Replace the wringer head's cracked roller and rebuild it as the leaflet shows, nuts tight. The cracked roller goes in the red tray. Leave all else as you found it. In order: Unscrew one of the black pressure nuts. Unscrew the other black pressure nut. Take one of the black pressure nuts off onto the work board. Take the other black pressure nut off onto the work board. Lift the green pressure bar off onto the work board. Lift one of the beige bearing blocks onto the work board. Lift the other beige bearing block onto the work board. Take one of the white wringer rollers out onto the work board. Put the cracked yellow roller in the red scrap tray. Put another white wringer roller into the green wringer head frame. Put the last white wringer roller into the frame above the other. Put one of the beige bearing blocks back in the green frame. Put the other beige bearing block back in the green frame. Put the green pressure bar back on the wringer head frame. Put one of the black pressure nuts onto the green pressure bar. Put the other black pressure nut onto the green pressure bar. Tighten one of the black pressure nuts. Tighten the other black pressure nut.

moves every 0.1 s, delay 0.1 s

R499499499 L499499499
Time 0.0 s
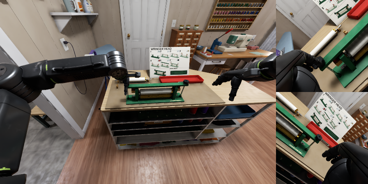C540 R591560328500600500501500600080t513490603i518589604m503590605r489590602l476588586e625525237 L485576354500600500499500400080t513510603i518411604m503410605r489410602l476412586e414535302

R499497499 L499497499
R499492499e500492501 L499493499e501494500
R499485498e500485501 L499486499e500486500
R499477498e500477501 L499477499e500478500
R499470498e499471501 L499470498e501473500
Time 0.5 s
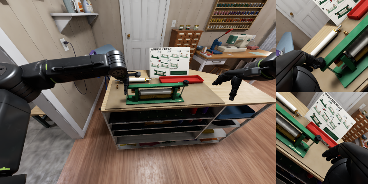C540 R591559328499600500501500600080t513490603i518589604m503590605r489590602l476588586e625524237 L485575354500600500499500400080t513510603i518411604m503410605r489410602l476412586e414535302

R499466499e498468501 L499465498e501471500
R499467499e498469501 L499467499e501471500
R499471499e499471501 L499471499e501473500
R499473498e500473501 L499474499e500474500
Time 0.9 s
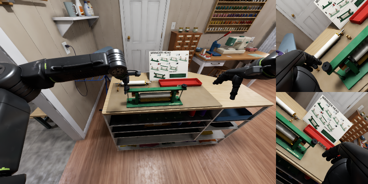C540 R591558328499600500501500600080t513490603i518589604m503590605r489590602l476588586e625524237 L486574354500600500499500400080t513510603i518411604m503410605r489410602l476412586e414534302

R499473498e500472501 L499473499e500474501
R499471498e500471501 L499471499e500472501
R499470499e499469501 L499470499e500471500
R499471499e499471501 L499471499e500472500
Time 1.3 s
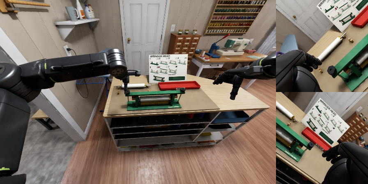C540 R591558327499600500501500600080t513490603i518589604m503590605r489590602l476588586e625524237 L486574354500600500499500400080t513510603i518411604m503410605r489410602l476412586e414534302

R499473499e499473501 L499474499e500474500
R499475498e500474501 L499475499e500476501
R499474498e500473501 L499474499e500475501
R499475498e500473501 L499475499e500474501
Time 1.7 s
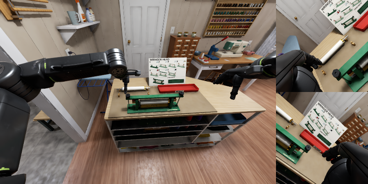C540 R591558328499600500501500600080t513490603i518589604m503590605r489590602l476588586e625524237 L486574354500600500499500400080t513510603i518411604m503410605r489410602l476412586e414534302

R499479499e501476501 L499479498e500477501
R499487499 L499487498e500485501
hold
hold
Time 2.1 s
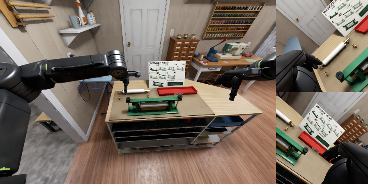C540 R591559328499600500501500600080t513490603i518589604m503590605r489590602l476588586e625524237 L486575354500600500499500400080t513510603i518411604m503410605r489410602l476412586e414534302

hold
hold
hold
B501499500
B507495501
